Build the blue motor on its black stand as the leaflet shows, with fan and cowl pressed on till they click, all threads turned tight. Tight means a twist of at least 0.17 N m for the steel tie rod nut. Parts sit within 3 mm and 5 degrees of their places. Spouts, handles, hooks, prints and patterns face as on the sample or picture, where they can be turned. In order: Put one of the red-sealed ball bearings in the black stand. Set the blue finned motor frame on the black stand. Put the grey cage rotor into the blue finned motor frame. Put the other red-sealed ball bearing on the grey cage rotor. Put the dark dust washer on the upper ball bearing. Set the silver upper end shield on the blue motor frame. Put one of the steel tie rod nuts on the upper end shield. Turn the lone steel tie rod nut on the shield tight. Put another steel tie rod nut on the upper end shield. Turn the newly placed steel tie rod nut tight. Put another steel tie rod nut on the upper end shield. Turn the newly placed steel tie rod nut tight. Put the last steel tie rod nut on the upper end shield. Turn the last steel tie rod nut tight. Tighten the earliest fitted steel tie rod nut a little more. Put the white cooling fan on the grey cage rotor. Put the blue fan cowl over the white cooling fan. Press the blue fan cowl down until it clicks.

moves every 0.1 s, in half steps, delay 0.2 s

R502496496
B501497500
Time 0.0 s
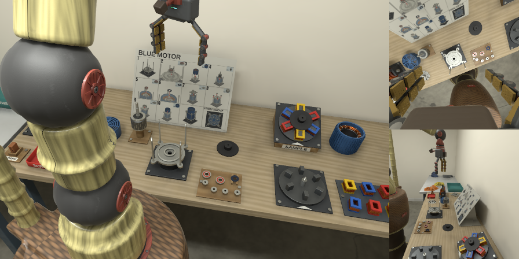C542 R494605441500600500586500449132e467500345

B503488500
R502498496 B507476500
B511463500
B514453500
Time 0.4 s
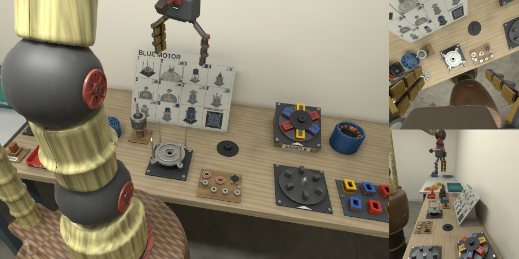C542 R497605440501600499586499449132e472500344

B516444500
B518439499
B519435499
B519434499
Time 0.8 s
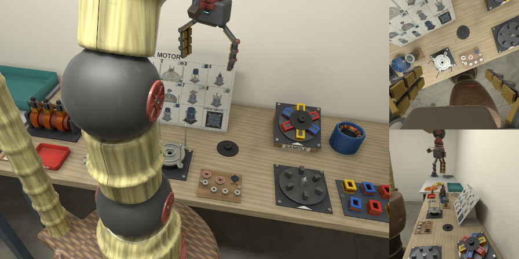C542 R517605435500600500586500449132e487500340

B519435500
B518439500
B516446500
B513455500
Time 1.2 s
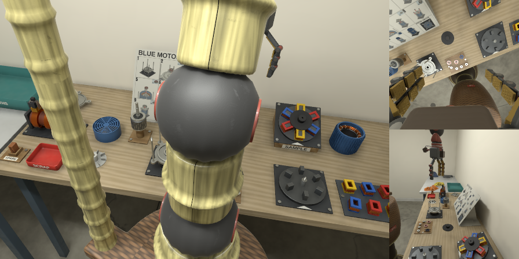C542 R544605428500600500586500449132e514500333

B510466500
B506478500
B502490500
hold
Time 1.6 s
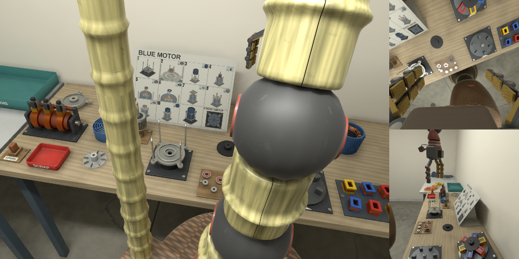C542 R562605423500600500586500449132e535500327

hold
hold
hold
hold
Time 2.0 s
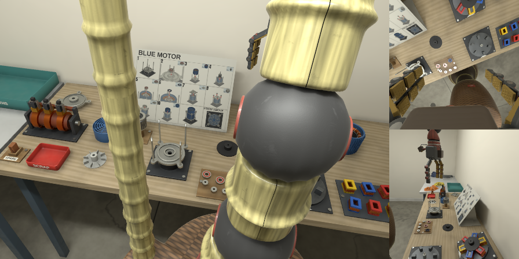C542 R561605423500600500586500449132e535500327

hold
hold
hold
hold
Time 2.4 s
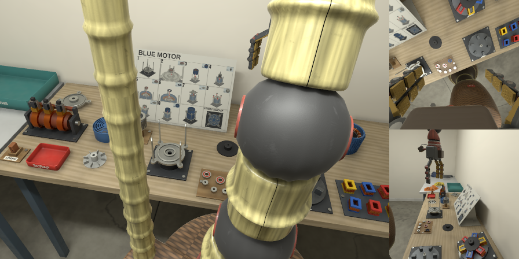C542 R562605423500600500586500449132e535500327

hold
R500486496500498500460
R492474494500498500460
R467464489500494500460
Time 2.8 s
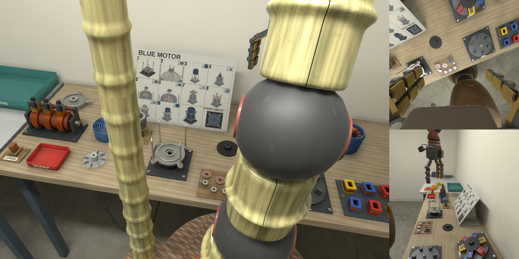C542 R562604423500600499586500449132e535500327

R437466482500490500500
R408478476500486500500
R392490474502484501460
R384502470501484503460
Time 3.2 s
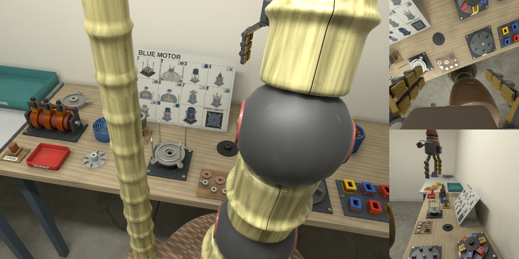C542 R550598420501600500589499455125e532499321

R388510472499484502460
R401536477499484502460
R419566482499482502460
R450596487500482504460
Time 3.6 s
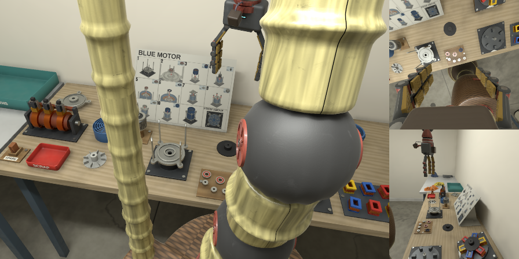C542 R528601415502600500594499465090e529499315

R478610490500484504462
R497618494501484503500
R500620496502484501500
R502620496502482501500
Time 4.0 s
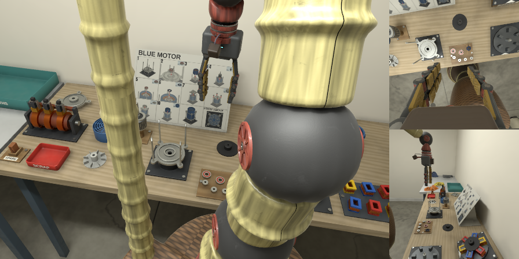C542 R521620414500600499597499475058e528500320

R501618498502482501500
R502620496500484500500
R502620496500484500500
R502620496502484501500
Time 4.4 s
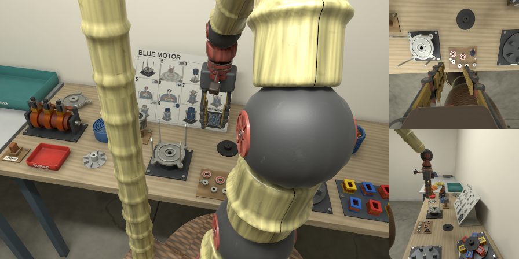C542 R521647414500600499599499488043e527506337

R502618496502484501500
R502612496502484501500
R502602496502486501500
R504586497502490501500
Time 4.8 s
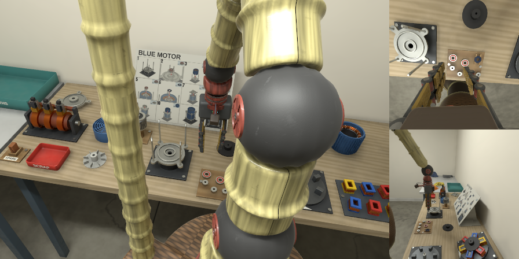C542 R521671414500600499600500500043e526516354

R504568497503492499500
R501544498
R500526496
R502510496
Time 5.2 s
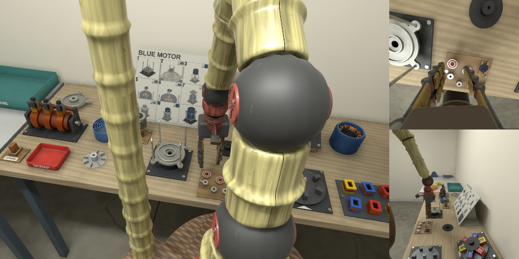C542 R521686414500600500600500506043e525524364

hold
hold
hold
hold
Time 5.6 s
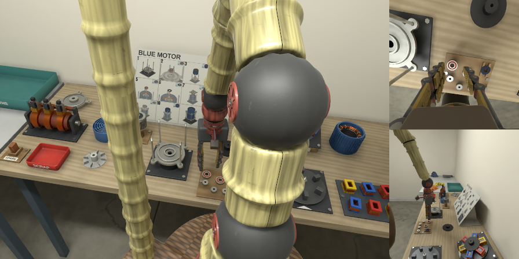C542 R521688414500600500600500506043e525525365

hold
R500494496
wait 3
R499504497
R496514498
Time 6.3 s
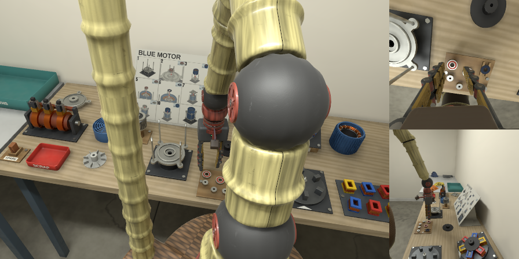C542 R521688413500600500600500506043e525525365

R495530497
R495540497
R497540496
R498530499
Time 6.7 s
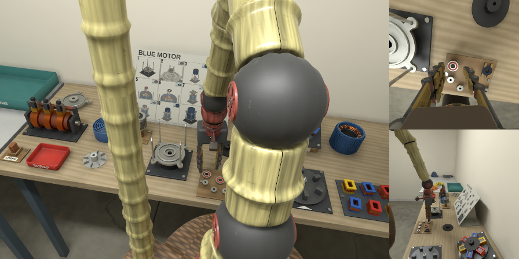C542 R520691413500600500600500506043e524527368

R502518496
R502512496
hold
R499500497
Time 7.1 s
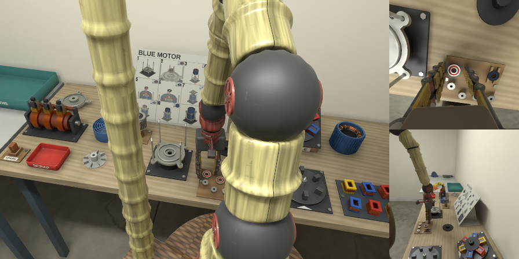C542 R520698413501600500600499506043e524532373

hold
R499496497500500500476
hold
hold
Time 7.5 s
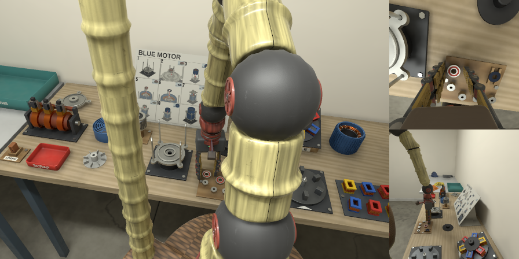C542 R520699413500600500600500506043e524533373

hold
hold
hold
hold
hold
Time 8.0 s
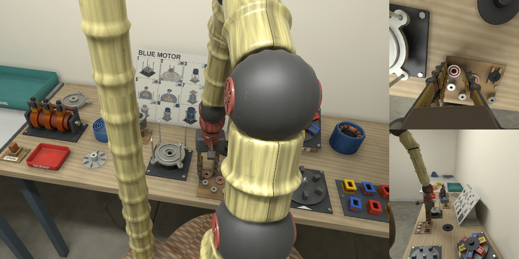C542 R520699413500600500600500506031e524533373

hold
hold
hold
hold
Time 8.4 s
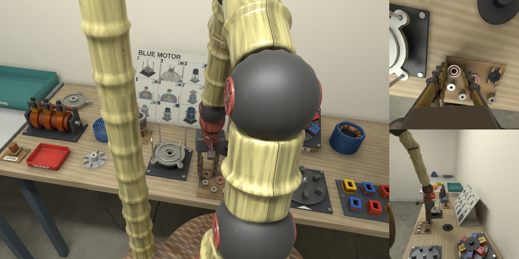C542 R520699413500600500600500506030e524533373

R502488496
R502476496
R501454498
R501434498
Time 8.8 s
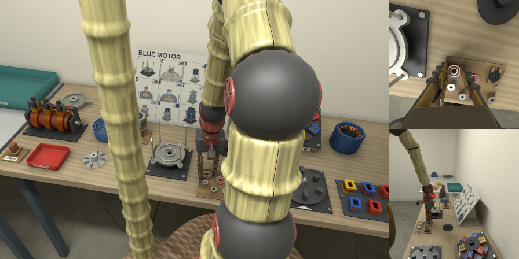C542 R520698413500600500600500506030e524531372

R501410498499504502500
R499394497499508502500
R496386498500510500500
R493386501500510500500
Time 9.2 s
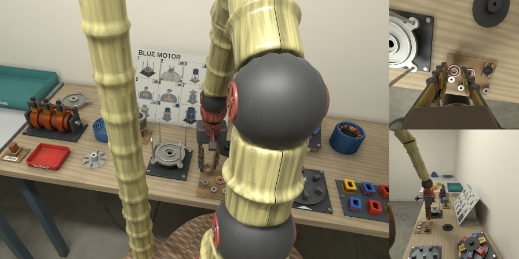C542 R520684413500600500600500504030e525521360

R480390508500510500500
R462396516497510501500
R438416526498510499500
R419440536498510499500
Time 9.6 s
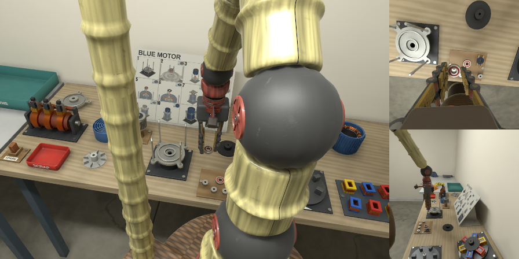C542 R517662414500600501600500497030e525511346

R405468542499510502500
R401488545501510503500
R405512542501510503500
R415534536501510503500
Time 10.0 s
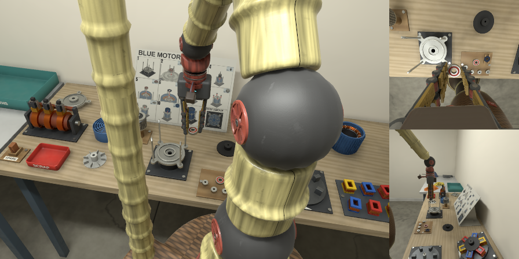C542 R500652422501600500600499490030e518511348

R445566523
R477590508
R499598497
R502586496
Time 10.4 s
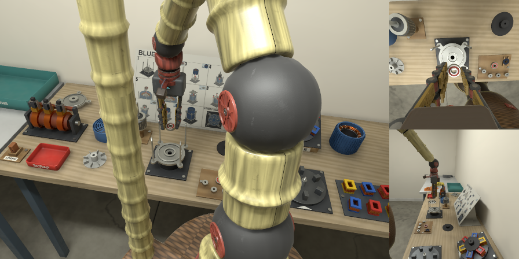C542 R486661429501600499599499485030e511519360

R502570496
R501554498
R502536496
R502520496
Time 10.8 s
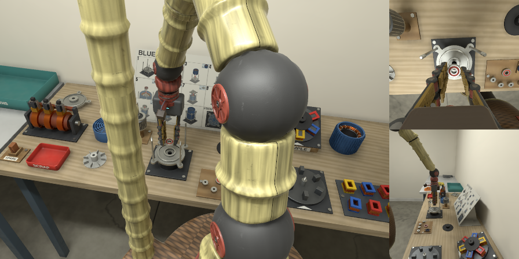C542 R486678429500600500599500485030e508527368

hold
R500500496
hold
hold
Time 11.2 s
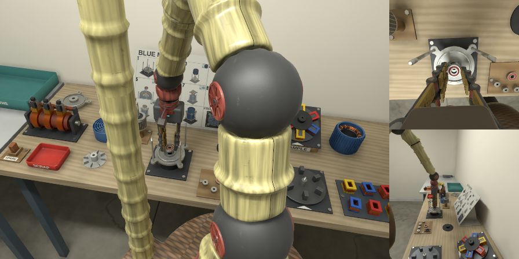C542 R486683429500600500599500485030e507528369

hold
R501500498
R503504499
R503506499
R501506498
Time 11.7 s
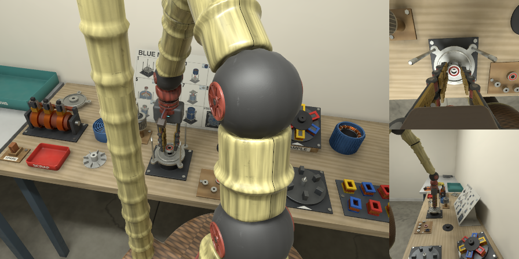C542 R486683429500600500599500485030e507528370

R499506497
R499506497501500498500
R501506498
R502506496
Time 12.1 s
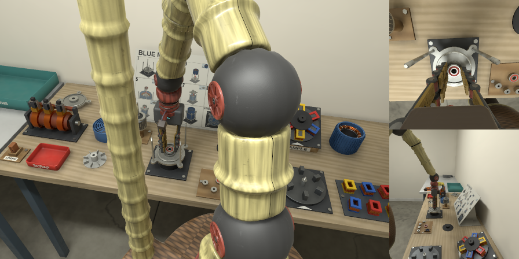C542 R486685429500600500599500485030e507530371

R502508496
R502510496
R502512496
hold
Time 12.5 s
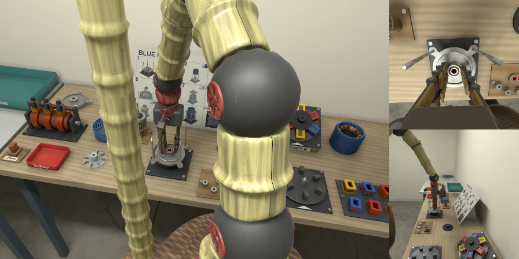C542 R486686429500600501599500485030e506530372

R501498498
hold
hold
hold
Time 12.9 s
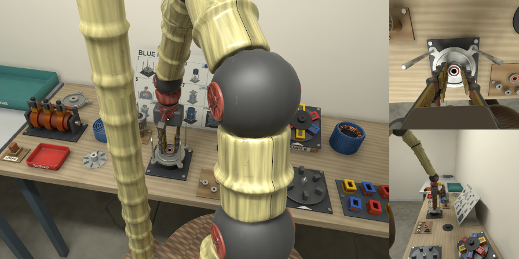C542 R486686429500600500599500485030e506530371

hold
hold
R501498498500500500510
R501498498500500500507
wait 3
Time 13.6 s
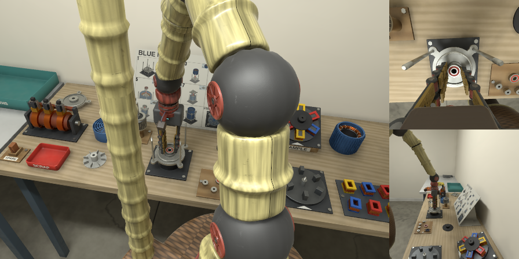C542 R486686429500600500599500485032e506531372

hold
R502492496
R502490496
R501486498
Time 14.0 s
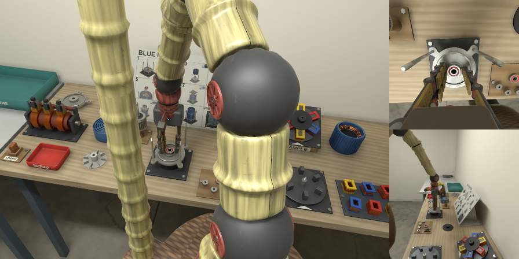C542 R486686429500600500599500485037e506530371

R499486497
R499488497
hold
hold
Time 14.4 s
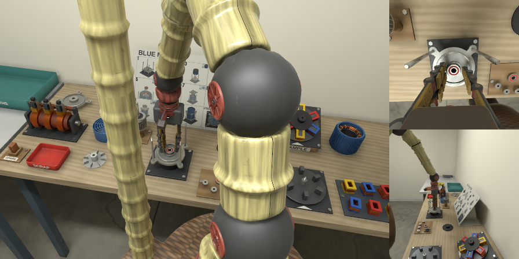C542 R486684429500600500599500485037e507529370

R501496498502500501479
hold
R502496496
hold
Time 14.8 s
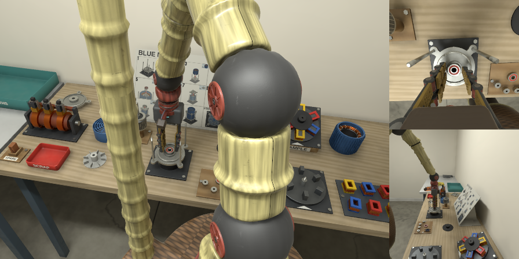C542 R486684429500600501599500485037e507529370

hold
hold
hold
hold
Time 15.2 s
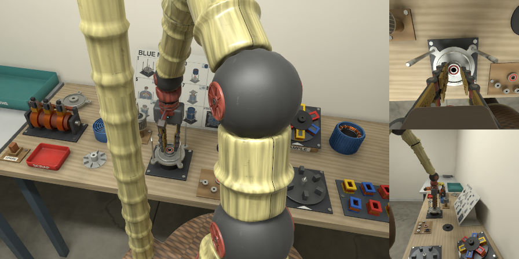C542 R486684429500600501599500485021e507529370

hold
R501500498
R501504498
R501508498
R499508497
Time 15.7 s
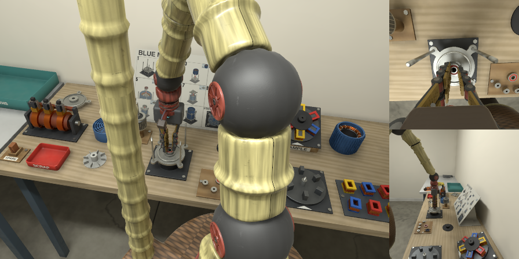C542 R486684429500600501599500485016e507529370

R500510496
R500514496
R500518496
R500522496
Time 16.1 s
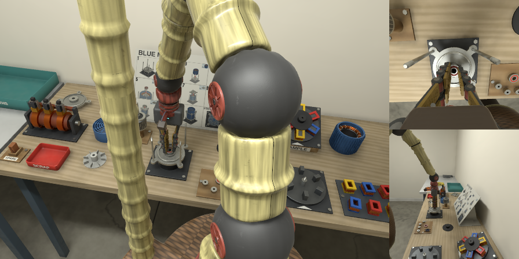C542 R486685429500600501599500485016e507530371

R501526494
R501532494
R503526495
R504530493
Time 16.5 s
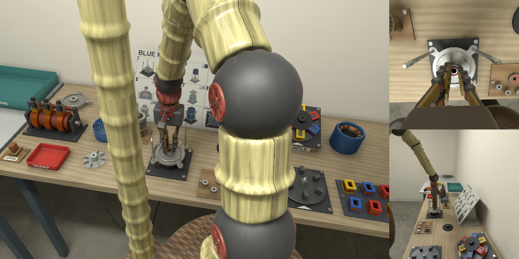C542 R486686429500600501599500485016e506531372

R504534493
R502536492
R501498498
hold
